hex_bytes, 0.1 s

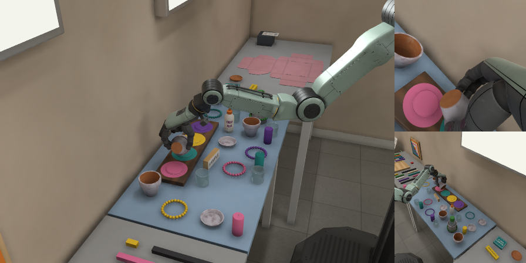R -78 771 1167, 0 99 11, -98 -2 17, 53, tips 20 18 149, 31 88 150, 8 92 150, -14 50 70. Base. Camera 1699, 0 52 85, 100 1 0

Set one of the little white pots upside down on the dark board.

7A27ED7F480695187BAB8800800800800800800800800800800800800800800800
